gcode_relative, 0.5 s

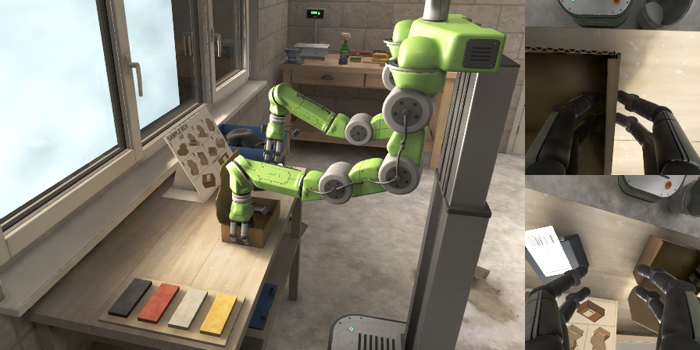R 519 -226 178, 14 9 -99, -26 96 5, 69, tips 19 -43 147, 18 42 146, -18 43 147, -18 -43 147. L 535 109 28, 0 0 -100, 1 100 0, 7, tips 18 10 144, 18 -12 144, -18 -13 144, -18 9 143. Base. Camera 190 1238 822, 22 -88 -43, -97 -24 0

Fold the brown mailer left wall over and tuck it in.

T1 G91 G1 X-0.4 Y1.0 Z0.2 A0.0 B0.0 C0.0 S69.5
T2 G91 G1 X-0.5 Y0.6 Z0.8 A0.0 B0.0 C0.0 S0.0
